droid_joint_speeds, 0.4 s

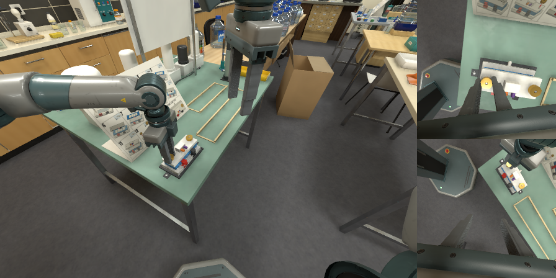R joints 126 34 -93 113 -56 94 -19, 467 -130 1118, 0 0 -100, 99 15 0, 68. L joints 97 29 -96 116 -86 85 158, 513 81 875, 0 0 -100, 94 -34 0, 25. Torso joints 606. Base. Camera 136 -11 1334, 70 -9 -71, -13 -99 0

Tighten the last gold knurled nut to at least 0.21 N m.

[0.00, 0.00, 0.00, 0.00, 0.00, 0.00, 0.00, 0.47, -0.03, 0.00, 0.04, -0.01, -0.01, 0.04, -1.99, 1.00, -0.002, 0.000, 0.000, 0.000]
